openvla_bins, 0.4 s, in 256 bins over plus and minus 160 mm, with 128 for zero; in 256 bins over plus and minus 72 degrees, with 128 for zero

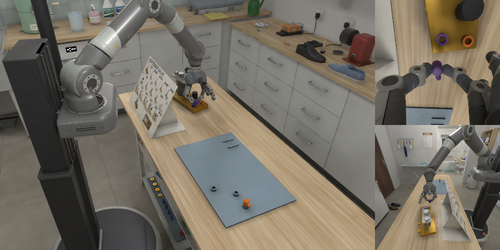R 46 -142 1683, 3 82 58, 89 -28 35, 15, tips 0 -21 175, 30 95 177, 0 18 178, -30 95 176. Base. Camera 936, 0 -82 -57

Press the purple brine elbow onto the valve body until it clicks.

120 114 158 128 127 127 1 128 128 128 128 128 128 128 128 128 128 128 128 128 128 128
